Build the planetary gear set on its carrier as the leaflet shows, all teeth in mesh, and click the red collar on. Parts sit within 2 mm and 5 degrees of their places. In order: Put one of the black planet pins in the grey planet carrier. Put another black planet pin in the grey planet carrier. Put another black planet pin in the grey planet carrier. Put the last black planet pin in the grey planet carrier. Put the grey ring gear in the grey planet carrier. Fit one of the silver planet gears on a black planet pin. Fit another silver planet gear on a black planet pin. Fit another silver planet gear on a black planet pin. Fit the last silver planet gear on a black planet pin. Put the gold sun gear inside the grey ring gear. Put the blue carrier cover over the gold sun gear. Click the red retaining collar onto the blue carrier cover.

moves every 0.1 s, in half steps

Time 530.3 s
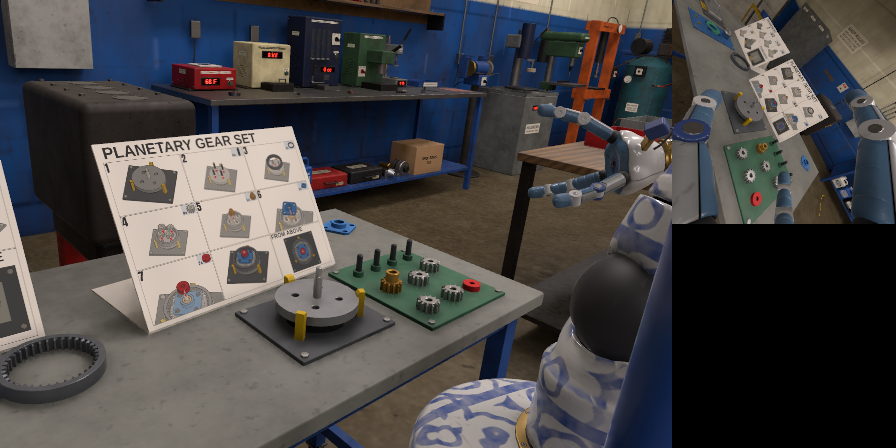C520 R581540444402517511505469595142t500418647i571541647m429541647e611480380

hold
B504503500
B513509500
B523517500
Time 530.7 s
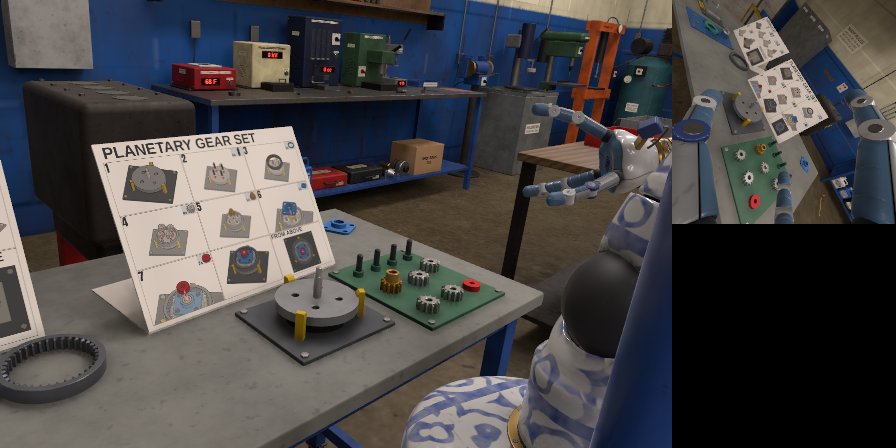C520 R577540445402517511505468595142t500418647i571541647m429541647e609480381

B528520500
B525518501
B514510501
hold
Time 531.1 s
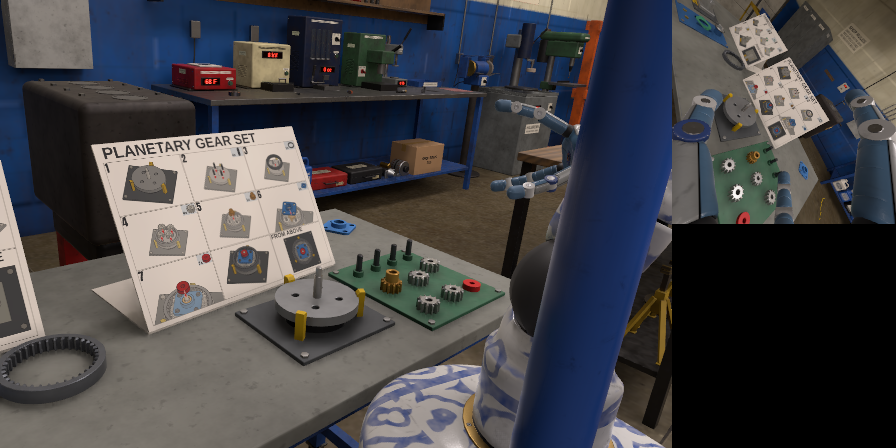C520 R567540450402517511505469595142t500418647i571541647m429541647e598480386

hold
hold
hold
hold
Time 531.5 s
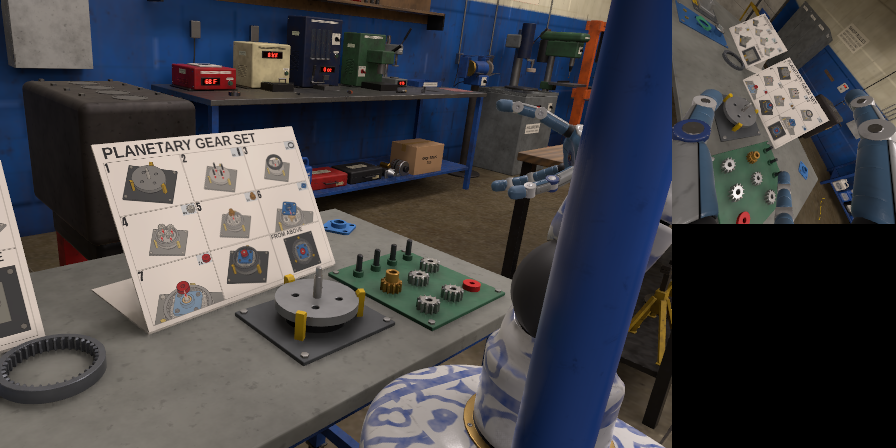C520 R568540450402517511505469595142t500418647i571541647m429541647e598480386

R493506505498500496500t500501500i499500500m501500500
R482514514497502492500t500507500i494497500m506497500
R469528527494506483500t500512500i490494500m510494500
R458538538492508475500t500511500i491494500m509494500
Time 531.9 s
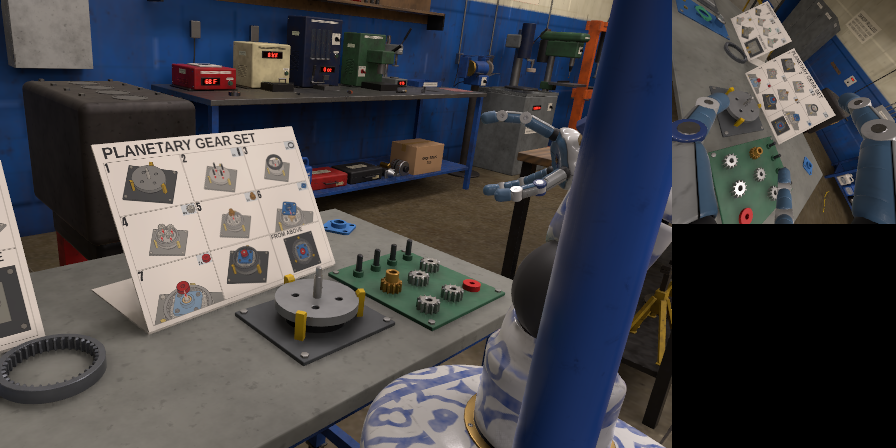C520 R564544454404526512505471596128t500428647i562536647m438536647e596480387

R451542543489508469500t500508499i491495499m509495499
R451540543489510465500t500506500i491495500m509495500
R454540540489512465500t500505500i490495500m510495500
R454538538488512463500t500506500i490494500m510494500
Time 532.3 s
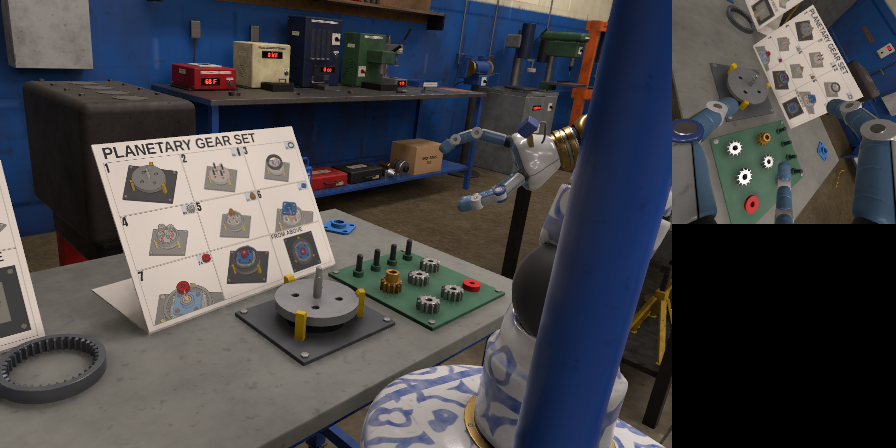C520 R554554463414548515504478597106t500436647i551530647m449530647e588477390

R456536538488512463500t500507500i490494500m510494500
R458534538488510463500t500508500i490494500m510494500
R458534536488510463500t500508500i490494500m510494500
R458534536488512463500t500508500i490494500m510494500
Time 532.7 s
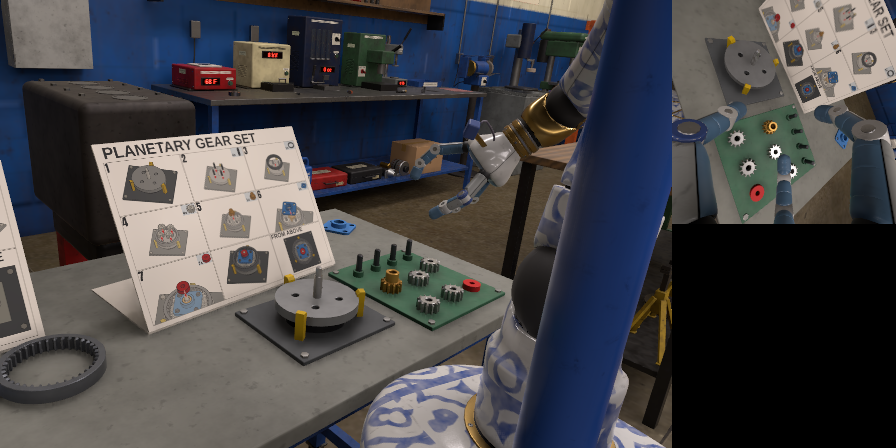C520 R546562471430570514506486599080t500446647i539523647m461523647e581476392

R458534534489512465500t500508500i490494500m510494500
R458534534489510465500t500508500i489494500m511494500
R458534536490510463500t500511500i489494500m511494500
R456536536490510463500t500512500i491495500m509495500
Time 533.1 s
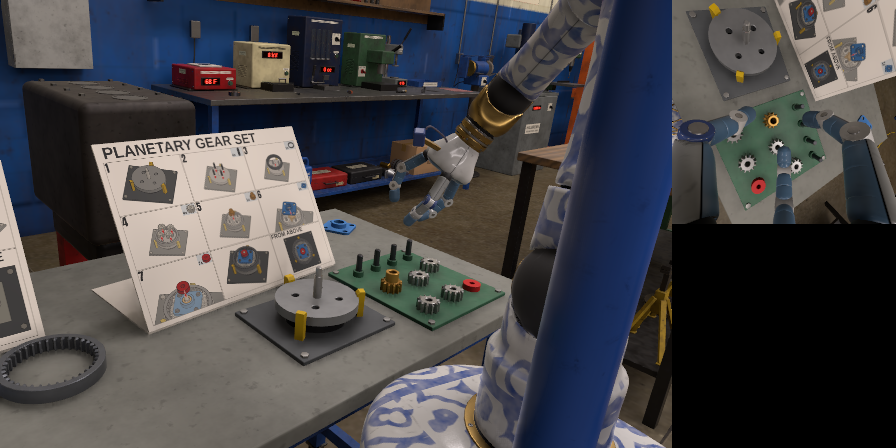C520 R538570478451587512510492599053t500458647i527515647m473516647e577477398

R454538538489510465500t500512500i495497500m505497500
R452542541489510467500t500512500i497498500m503498500
R445550547489510467500t500503499i495497498m505497498
R441558550489510465500t500511496i483490493m517490493
